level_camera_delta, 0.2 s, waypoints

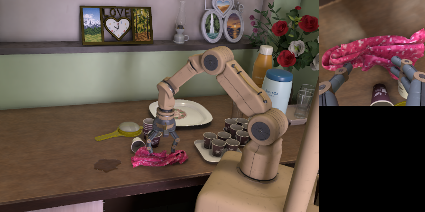R 66 688 1173, 0 100 0, -100 0 -10, 62, tips 0 -39 122, 10 37 123, -10 37 123. Camera 735, 3 41 91, 100 -8 0

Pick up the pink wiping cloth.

R500505500500500500501t500500500i500500500m500500500
